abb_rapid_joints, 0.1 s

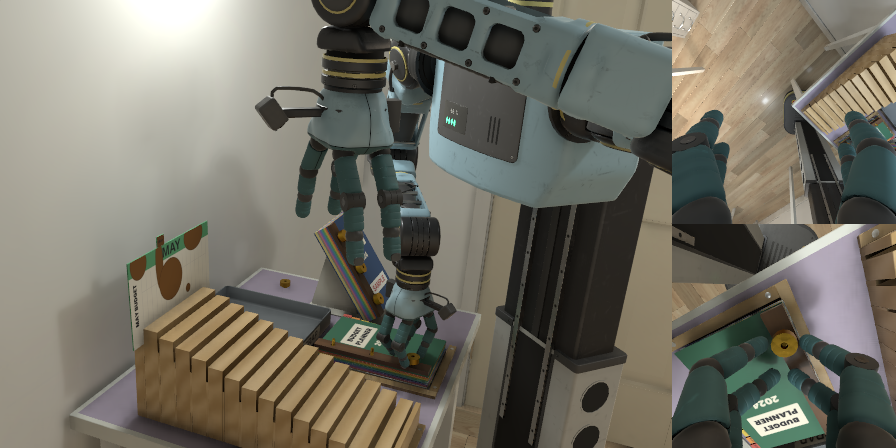R joints -16 42 -64 127 2 -83 50, 119 -117 59, -1 0 -100, 94 35 -1, 28, tips 17 -22 130, 19 22 131, -19 11 127, -19 -11 127. L joints 98 58 -80 115 -79 103 -32, 415 218 443, 0 0 -100, 0 -100 0, 112, tips 19 66 131, 19 -66 131, -19 -66 131, -19 66 131. Torso joints 852. Base. Camera 681 778 663, -39 -86 -33, -92 40 6
T_ROB_R: MoveAbsJ [-16.4,41.6,-64.0,127.2,1.8,-83.2,50.3], vmax, fine, tool0;
T_ROB_R: g_MoveTo 28.4;
T_ROB_R: Set_thumb [17.1,-22.3,130.2];
T_ROB_R: Set_index [18.6,22.4,131.1];
T_ROB_R: Set_middle [-18.6,11.4,127.3];
T_ROB_R: Set_ring [-18.6,-11.5,127.3];
T_ROB_L: MoveAbsJ [98.0,58.1,-79.9,114.9,-78.8,103.5,-31.5], vmax, fine, tool0;
T_ROB_L: g_MoveTo 111.7;
T_ROB_L: Set_thumb [18.6,66.1,131.0];
T_ROB_L: Set_index [18.6,-66.1,131.0];
T_ROB_L: Set_middle [-18.6,-66.1,131.0];
T_ROB_L: Set_ring [-18.6,66.1,131.0];
Set_torso [852.0];
Set_base [0.0,0.0,0.0];

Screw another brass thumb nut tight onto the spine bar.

T_ROB_R: MoveAbsJ [-16.4,41.8,-63.9,127.6,1.8,-83.4,50.3], vmax, fine, tool0;
T_ROB_R: g_MoveTo 29.8;
T_ROB_R: Set_thumb [18.1,-23.3,131.2];
T_ROB_R: Set_index [18.6,22.8,131.0];
T_ROB_R: Set_middle [-18.6,21.4,130.3];
T_ROB_R: Set_ring [-18.6,-21.5,130.3];
Set_base [0.2,-0.1,0.0];
